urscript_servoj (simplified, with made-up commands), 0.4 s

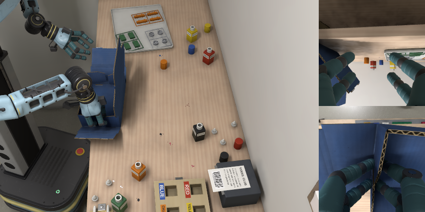R joints 24 23 -59 92 27 -77 -57, 417 -71 857, 16 7 -98, -38 93 1, 0, tips 19 -1 128, 19 12 132, -19 9 130, -19 -5 130. L joints -53 35 -33 118 -78 -55 18, 223 239 883, 80 23 -56, -28 96 0, 51, tips 18 34 131, 19 -34 131, -19 -35 131, -19 34 131. Torso joints 863. Base. Camera 869 -771 1903, -20 61 -77, 95 31 0
right: servoj([0.4229, 0.4063, -1.0374, 1.6114, 0.4747, -1.3469, -1.0010])
right: rq_move(255)
right: set_thumb([0.019, -0.001, 0.128])
right: set_index([0.019, 0.012, 0.132])
right: set_middle([-0.019, 0.009, 0.130])
right: set_ring([-0.019, -0.005, 0.130])
left: servoj([-0.9254, 0.6135, -0.5730, 2.0560, -1.3617, -0.9635, 0.3210])
left: rq_move(138)
left: set_thumb([0.018, 0.034, 0.131])
left: set_index([0.019, -0.034, 0.131])
left: set_middle([-0.019, -0.035, 0.131])
left: set_ring([-0.019, 0.034, 0.131])
set_torso([0.863])
set_base([0.000, 0.000, 0.0000])

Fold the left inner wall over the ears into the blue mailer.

right: servoj([0.4243, 0.4010, -1.0407, 1.6010, 0.4743, -1.3459, -1.0037])
right: rq_move(254)
right: set_thumb([0.019, 0.015, 0.117])
right: set_index([0.019, -0.005, 0.124])
right: set_middle([-0.019, -0.002, 0.126])
right: set_ring([-0.019, 0.007, 0.123])
left: servoj([-0.8801, 0.6149, -0.5383, 2.0690, -1.2777, -0.9345, 0.2558])
left: rq_move(137)
